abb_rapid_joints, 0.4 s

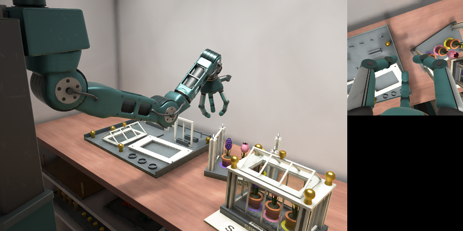R joints 21 62 69 25 -93 137, 673 -195 194, 13 -14 -98, -88 -47 -5, 41, tips 0 -29 152, 25 14 152, -25 14 152. Torso joints 588. Base. Camera -392 -540 573, 84 42 -34, 45 -89 2
MoveAbsJ [21.3,61.8,69.2,25.1,-93.4,136.8], vmax, fine, tool0;
g_MoveTo 41.2;
Set_thumb [0.0,-28.9,152.5];
Set_index [24.9,14.4,152.0];
Set_middle [-25.1,14.5,152.2];
Set_torso [587.7];
Set_base [0.0,0.0,0.0];

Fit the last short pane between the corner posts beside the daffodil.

MoveAbsJ [18.5,62.6,60.8,40.1,-92.1,136.7], vmax, fine, tool0;
g_MoveTo 41.6;
Set_thumb [0.0,-29.2,152.6];
Set_index [24.9,14.8,152.1];
Set_middle [-25.5,14.5,152.3];
